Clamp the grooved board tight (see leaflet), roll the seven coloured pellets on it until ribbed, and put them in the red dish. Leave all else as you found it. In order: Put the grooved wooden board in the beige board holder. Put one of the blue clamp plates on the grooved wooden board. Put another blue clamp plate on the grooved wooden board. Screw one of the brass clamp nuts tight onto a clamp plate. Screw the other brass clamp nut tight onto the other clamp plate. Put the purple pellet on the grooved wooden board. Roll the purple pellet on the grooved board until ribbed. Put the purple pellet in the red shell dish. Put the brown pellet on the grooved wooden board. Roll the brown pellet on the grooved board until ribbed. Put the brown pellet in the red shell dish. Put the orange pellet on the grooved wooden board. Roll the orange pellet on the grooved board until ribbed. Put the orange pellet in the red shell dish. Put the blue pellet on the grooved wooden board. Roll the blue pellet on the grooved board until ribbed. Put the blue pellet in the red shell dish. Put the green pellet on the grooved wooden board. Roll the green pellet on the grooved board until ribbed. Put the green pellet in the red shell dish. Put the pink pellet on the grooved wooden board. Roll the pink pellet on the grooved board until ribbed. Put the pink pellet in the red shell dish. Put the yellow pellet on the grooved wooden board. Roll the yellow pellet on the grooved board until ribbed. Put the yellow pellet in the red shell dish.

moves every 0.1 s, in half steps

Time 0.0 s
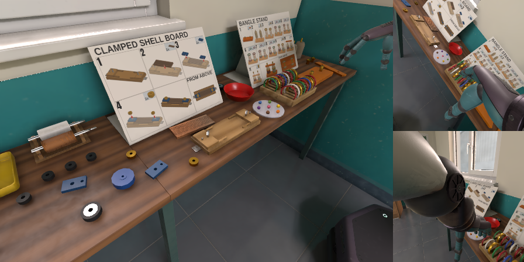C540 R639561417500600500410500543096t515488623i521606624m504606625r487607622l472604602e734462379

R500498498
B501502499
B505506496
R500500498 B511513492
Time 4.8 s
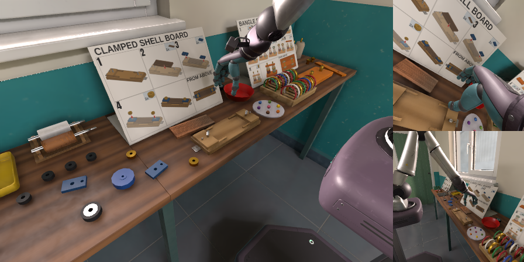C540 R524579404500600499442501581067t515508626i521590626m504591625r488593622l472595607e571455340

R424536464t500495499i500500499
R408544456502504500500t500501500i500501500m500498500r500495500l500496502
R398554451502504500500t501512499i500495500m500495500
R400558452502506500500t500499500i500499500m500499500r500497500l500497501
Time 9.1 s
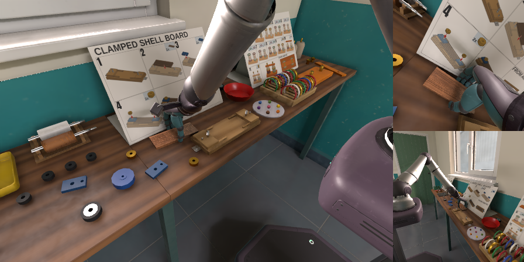C540 R483609380500600500445500584054t515511625i521580625m504580625r488580622l472580609e523486312

R502494500t502535492i500485497m500491498r500496499
R502474500t502531493i500486498r500496499
R506448501t501529494i500484498m500490498l500497500
R520418503500498500500t500524496i500486499
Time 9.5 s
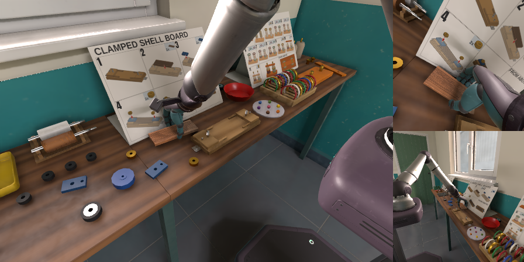C540 R483604380500600500445500584052t516513624i521581625m504580625r487580621l472578609e525483312

R544400506t499520497i500488499m500492499r500497500l500497500
R582414511500494500500t499516498i500491499m500494499
R615440517500492500500t498513498i500493499r500498500
R639470521500490500500t498511499i500494500m500495500e558450524
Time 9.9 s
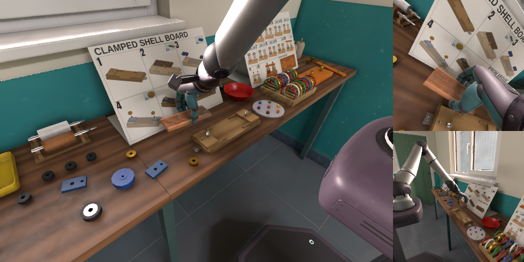C540 R496591382500600501442499582053t516512624i521580625m504580625r487580622l472576609e538469316

R645488520500490500500t498511499e543466527
R643500520498492500500t499513499e532478530
R636506518498492500500t500514499i500494499e522490536
R620518516498492500500e505504540
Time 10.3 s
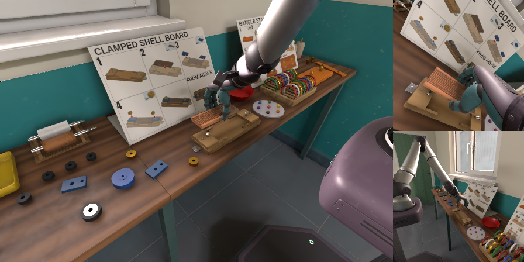C540 R519591386500600500438500579053t515511625i521580626m504580626r487580622l472576609e544464320

R598530513500494500500m501495499e486520544
R566544509500496500500e464538539
R538550505t500515498i500493499
R516536502t500516498
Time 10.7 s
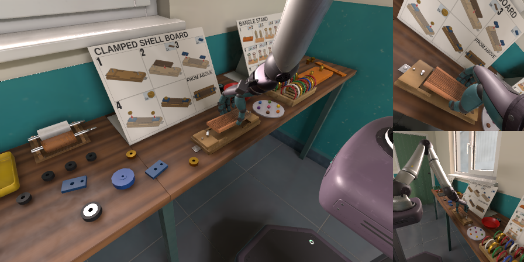C540 R529598388500600500436500577053t515512624i521580625m504580626r487580622l472576609e540469326

R506520499
Rm500494498
hold
hold
R502498500
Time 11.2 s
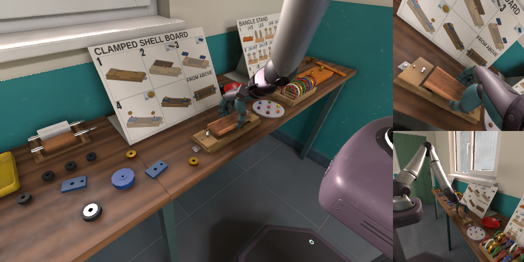C540 R529600388500600500436500577053t515512624i521580625m504580625r487580622l472576609e537472327

hold
R500500500502498499500m500494499
R496506501503496497500
R494510501505494495500t501516498
R494510501
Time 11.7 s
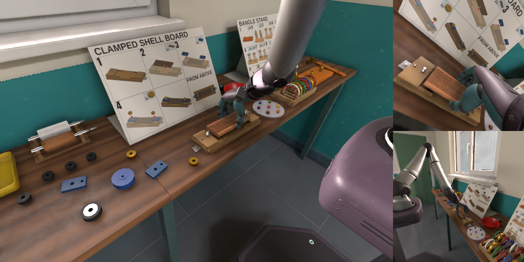C540 R529601388502600502435500576053t515512624i521580625m504580625r487580622l472576609e536473327

R495508497
R495502495502500500500
R496502493503500505500
R501504494505500512500
